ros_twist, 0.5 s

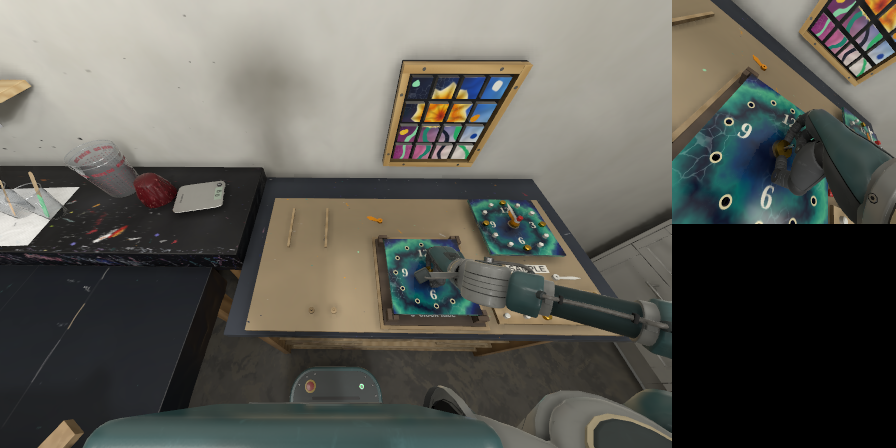R 381 -262 855, -1 1 -100, 100 -6 -1, 11, tips 18 29 107, 17 65 108, 7 45 63, -10 43 56, -22 41 51. Base. Head 0 54. Camera 125 -5 1440, 59 0 -81, 0 -100 0

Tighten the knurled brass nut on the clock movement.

twist: {linear: {x: -0.005, y: 0.003, z: -0.002}, angular: {x: -0.01, y: 0.01, z: -2.05}}
gripper: {position: 0.000}
thumb: {thumb_x: 0.000, thumb_y: 0.000, thumb_z: 0.000}
index: {index_x: 0.000, index_y: 0.000, index_z: 0.000}
middle: {middle_x: 0.000, middle_y: 0.000, middle_z: 0.000}
ring: {ring_x: 0.000, ring_y: 0.000, ring_z: 0.000}
little: {little_x: 0.000, little_y: 0.000, little_z: 0.000}
cmd_vel: {linear: {x: 0.000, y: 0.000}, angular: {z: 0.000}}
head: {pan: 0.00, tilt: 0.00}
